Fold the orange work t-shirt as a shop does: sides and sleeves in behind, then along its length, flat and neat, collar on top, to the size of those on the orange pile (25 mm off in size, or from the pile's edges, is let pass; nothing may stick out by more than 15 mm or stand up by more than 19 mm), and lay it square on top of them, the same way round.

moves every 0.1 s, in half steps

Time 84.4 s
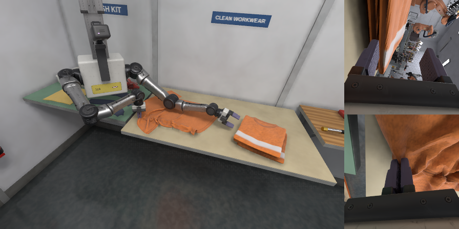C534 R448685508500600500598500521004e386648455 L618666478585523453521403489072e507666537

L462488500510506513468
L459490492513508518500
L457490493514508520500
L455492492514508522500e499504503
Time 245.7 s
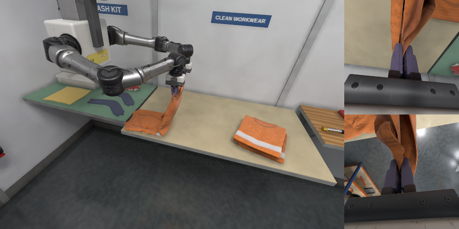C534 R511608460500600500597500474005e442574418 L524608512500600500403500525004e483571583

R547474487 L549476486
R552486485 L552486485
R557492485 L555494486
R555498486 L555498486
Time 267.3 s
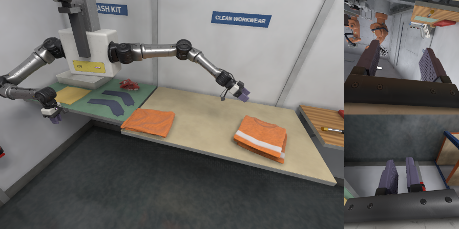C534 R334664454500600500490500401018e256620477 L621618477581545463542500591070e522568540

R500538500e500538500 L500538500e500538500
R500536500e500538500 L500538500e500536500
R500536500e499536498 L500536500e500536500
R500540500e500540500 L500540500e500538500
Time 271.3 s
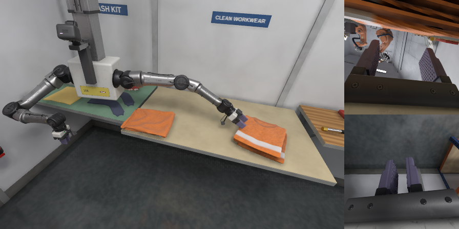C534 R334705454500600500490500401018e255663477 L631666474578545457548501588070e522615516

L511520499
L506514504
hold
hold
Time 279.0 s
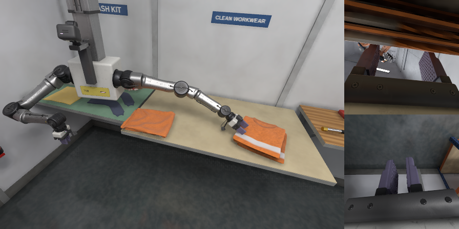C534 R334705454500600500490500401018e255663476 L631672467577544454551500586070e522628514

L488518503514506498500
L480520505527512492500
Re500500500 L474520505521512493500e503458501
L471520509504504500500
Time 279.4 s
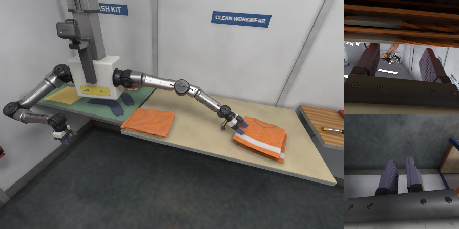C534 R335706454500600500490500401018e256662477 L630672465576545453556491582070e522624514

L467520519498498505500
L464516532493490508500
L466516536489484509500
L469516534
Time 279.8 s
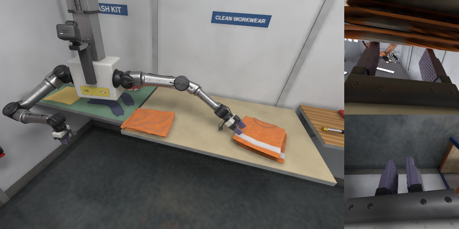C534 R334705454500600500490500401018e255663476 L625672466575544451555499584070e522617516

L470514531498488505500
L469514528
L471514518
L478514510
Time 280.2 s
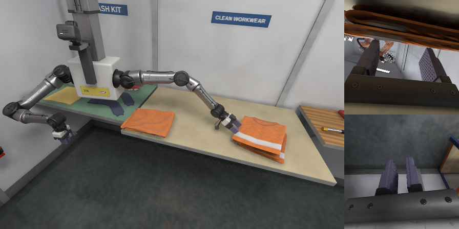C534 R334705454500600500490500401018e255663476 L620674470577545454551500586071e521608516

L485510505
L489506505
hold
hold
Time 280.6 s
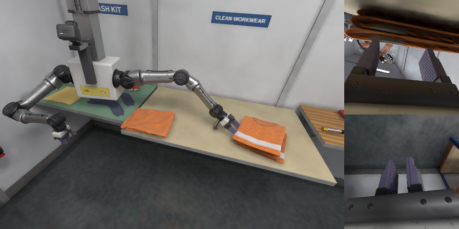C534 R334705454500600500490500401018e255663476 L619674470577545455551500586070e521605515

hold
L498504501
hold
hold
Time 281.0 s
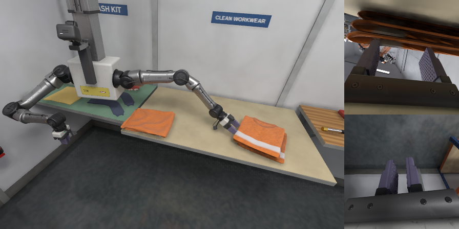C534 R334705454500600500490500401018e255663476 L618675470577546455551500586070e521605515

hold
hold
L490484507500500500524
L482470513e487448486
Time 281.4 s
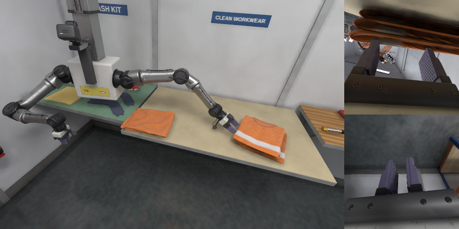C534 R334705454500600500490500401018e255663476 L617672471576546454551500586070e521603515

L483462515497498499500e485444476
L485468511494498501500e486456484
L492478510487496506500e495476503
L500490509482494508500
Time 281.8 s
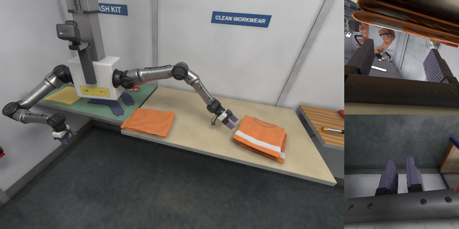C534 R334705454500600500490500401018e255663476 L614667474576544453549508587092e518594513

L505494511477494508500
L505492511476494509500
L505492511474494510500
L505492511472492511500
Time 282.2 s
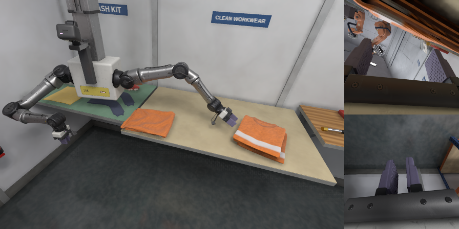C534 R334705454500600500490500401018e255663476 L615665476576540449543528586094e519595517

L506494513470492512500
L506492513470492512500
L506492513470492512500
L507490515470492512500
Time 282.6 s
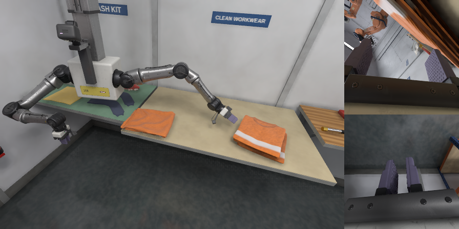C534 R334705454500600500490500401018e255663476 L616663479576534445535550579094e520596521

L507490515468492512500
L507490515468492512500
L507490515468490512500
L507490515468490512500
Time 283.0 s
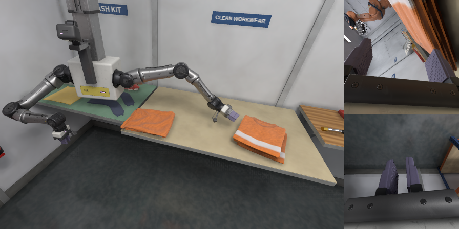C534 R334705454500600500490500401018e255663476 L618661482577528442524571566094e520597524

L507490515468492512500
L507490515470492512500
L507492515470492512500
L506492513470492512500
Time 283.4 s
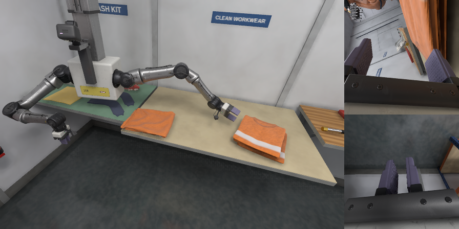C534 R334705454500600500490500401018e255663476 L619659485578521441513587548094e520598526

L506492513470492512500e500506520
L507492515472492511500
L506492513474492510500
L505492511476492509500
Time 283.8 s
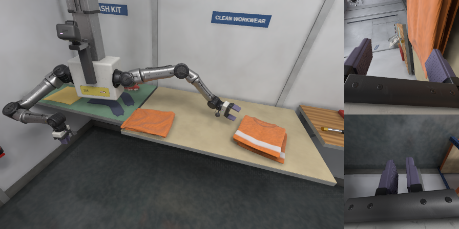C534 R334705454500600500490500401018e255663476 L620657488580515442503595530094e521599529

L505492511477494508500
L505494511477494508500
L505494511480494509500
L504494509482494508500
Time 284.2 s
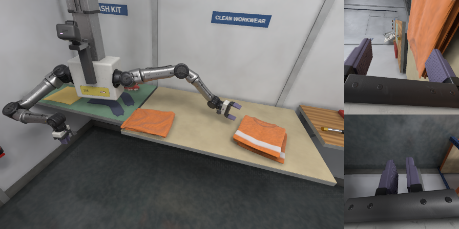C534 R334705454500600500490500401018e255663476 L621656490582511444496599514094e521600530

L503494507485496505500
L503496505486496504500
L502498504
hold
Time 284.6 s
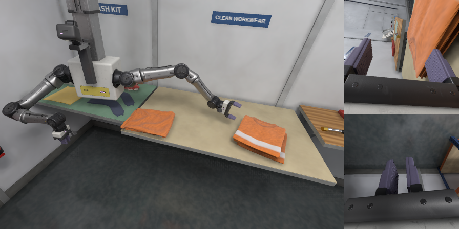C534 R334705454500600500490500401018e255663476 L622655491583509445493600506094e521600531

L501500502498500501500
hold
hold
hold
R500510500e500510500 L499510498e499510503
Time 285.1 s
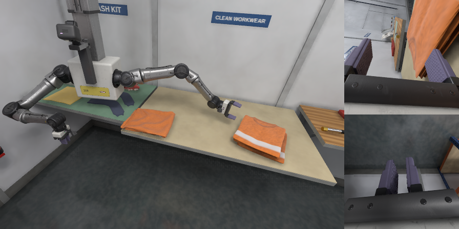C534 R334705454500600500490500401018e255663476 L622655492583509445493600505094e521600531

R500526500e500526500 L499526498e499526503
R500540500e501540502 L500542500e500540500
R498550501e502544504 L499550503e501546497
R500548500e501542502 L500546500e501544497
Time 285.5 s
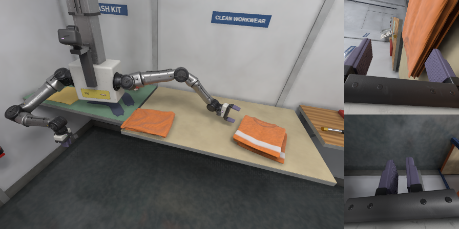C534 R334713454500600500490500401018e256670477 L622663492583509445493600505094e521608531

R500540500e500540500 L500542500e499540498
R500536500e500540500 L500538500e500538500
R500538500e500538500 L500538500e500538500
R500530500e499534498 L500530500e499532503
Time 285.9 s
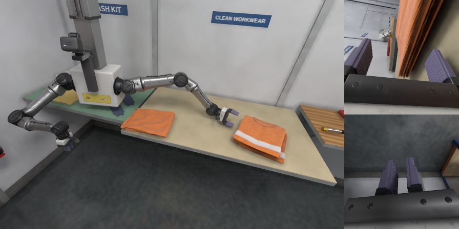C534 R334722454500600500490500401018e256679477 L622672492583509445493600505094e521617531

R500514500e500522496 Le498518505
L500502500
hold
hold
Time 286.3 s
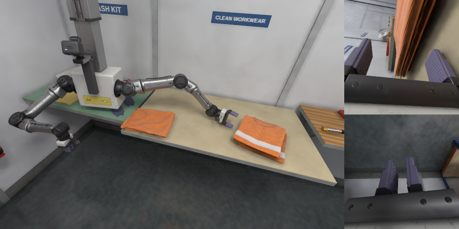C534 R334724454500600500490500401018e255682476 L622674492583509445493600505094e521619532

hold
L508500494
L518500487
L525502482
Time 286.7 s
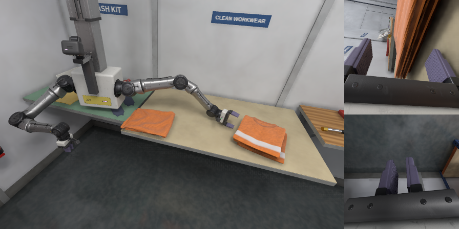C534 R334724455500600500490500401018e255682477 L624674490583509445493600505094e521621530

L528502480
L532502479
L532500479
L532500479
